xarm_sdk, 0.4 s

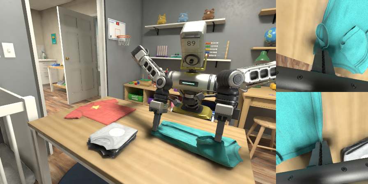R 490 -36 819, 32 0 -95, 95 0 32, 4. L 495 212 866, 20 0 -98, -98 0 -20, 3. Base. Camera 1018 207 1143, -81 -53 -26, -55 84 2
right.set_servo_cartesian([489.7, -35.8, 819.2, 161.6, 0.1, 90.1])
right.set_gripper_position(28)
left.set_servo_cartesian([494.7, 211.8, 865.9, -168.2, -0.1, -89.8])
left.set_gripper_position(25)
base.move(0.0, 0.0, 0.0)

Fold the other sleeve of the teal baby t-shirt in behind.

right.set_servo_cartesian([464.9, -36.2, 819.5, 151.8, 0.2, 90.1])
right.set_gripper_position(19)
left.set_servo_cartesian([423.1, 210.7, 861.4, -162.1, 0.2, -90.0])
left.set_gripper_position(35)
base.move(-0.1, 0.0, 0.0)
